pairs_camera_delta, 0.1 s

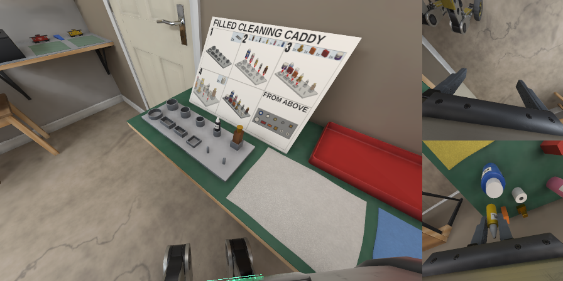R 808 272 105, 29 49 82, -55 -62 56, 22. L -437 54 234, 0 67 74, -100 6 -6, 110. Base. Head -5 48. Camera 346, 0 -67 -74

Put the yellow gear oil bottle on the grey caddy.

R: position x=-2 y=-31 z=-30 rotation rx=+0.0 ry=-0.1 rz=-0.1 grip=-4 | L: position x=+0 y=+0 z=+0 | base forward=+0 left=+0 turn_left=+0.0
